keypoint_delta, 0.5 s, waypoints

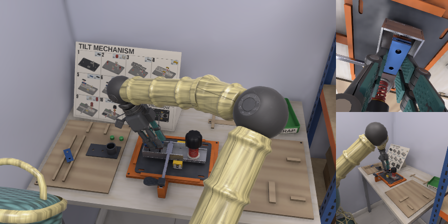R -76 886 855, 42 91 -8, 18 1 98, 23. Camera 967, -3 66 75, 100 4 0

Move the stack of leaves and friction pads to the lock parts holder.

R473476494501500508497500488
